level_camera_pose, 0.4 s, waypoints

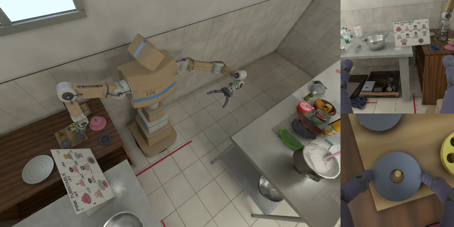R -650 1205 492, -42 90 -15, -34 0 94, 65, tips 0 -42 146, 0 40 146. L 398 867 664, -79 7 -61, -61 5 79, 126, tips 0 75 146, 0 -74 147. Base. Camera 1235, 6 85 52, 100 -7 0
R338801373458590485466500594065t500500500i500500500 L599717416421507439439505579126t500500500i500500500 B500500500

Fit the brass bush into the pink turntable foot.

R343801373459590485466500594050t500508499i500487498
